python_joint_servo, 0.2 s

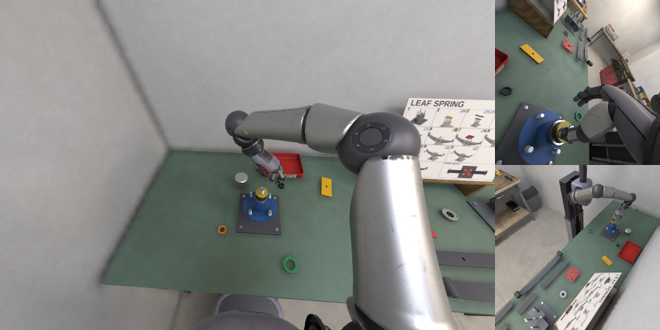R joints 124 4 50 81 126 103 -10, 463 -37 217, 1 0 -100, -41 -91 0, 54, tips 12 6 104, 20 72 105, 6 73 105, -9 34 55. Torso joints 836. Base. Head 4 49. Camera 129 6 646, 66 5 -75, 7 -100 0
arm.servo_j([2.169, 0.071, 0.881, 1.409, 2.206, 1.794, -0.183])
arm.gripper.move(0.054)
arm.move_thumb(0.012, 0.006, 0.104)
arm.move_index(0.020, 0.072, 0.105)
arm.move_middle(0.006, 0.073, 0.105)
arm.move_ring(-0.009, 0.034, 0.055)
torso.move(0.836)
base.move(0.000, 0.000, 0.000)
head.move(0.075, 0.849)

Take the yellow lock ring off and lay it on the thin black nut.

arm.servo_j([2.178, 0.048, 0.902, 1.469, 2.294, 1.778, -0.040])
arm.move_index(0.020, 0.073, 0.105)
arm.move_middle(0.005, 0.072, 0.105)
arm.move_ring(-0.008, 0.034, 0.055)
